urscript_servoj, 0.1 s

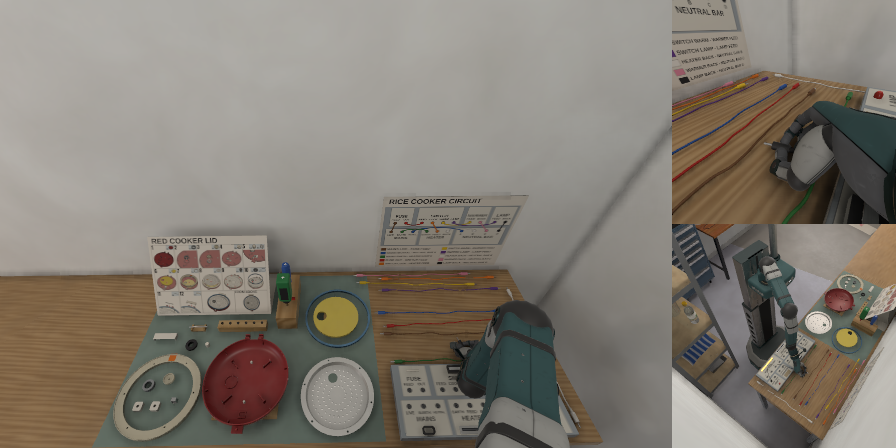R joints 24 93 86 -54 58, 594 -193 -3, 63 28 -72, 40 -91 0, 0, tips 18 35 106, 19 56 107, 7 44 66. Torso joints 866. Base. Camera 23 182 1026, 74 8 -66, 10 -99 0
servoj([0.4121, 1.6299, 1.4950, -0.9346, 1.0100])
rq_move(254)
set_thumb([0.018, 0.035, 0.106])
set_index([0.019, 0.056, 0.107])
set_middle([0.007, 0.044, 0.066])
set_torso([0.866])
set_base([0.000, 0.000, 0.0000])

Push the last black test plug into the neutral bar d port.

servoj([0.4120, 1.6305, 1.4941, -0.9350, 1.0103])
rq_move(255)
set_thumb([0.019, 0.045, 0.102])
set_index([0.021, 0.046, 0.102])
set_middle([0.007, 0.044, 0.064])
set_base([0.000, 0.000, -0.0003])
